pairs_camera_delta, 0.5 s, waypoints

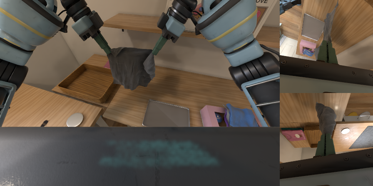R 64 -173 382, -43 53 73, -6 79 -61, 1. L -134 -181 391, 43 58 69, 5 -78 62, 2. Base. Head 0 52. Camera 573, 0 -62 -79

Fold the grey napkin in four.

R: position x=+6 y=+7 z=-16 rotation rx=+0.0 ry=+0.5 rz=-1.0 grip=-1 | L: position x=+5 y=+8 z=-17 rotation rx=+0.0 ry=-1.5 rz=+0.1 grip=-2 | base forward=+0 left=+0 turn_left=+0.0 | head pan=-0.1 tilt=+0.0
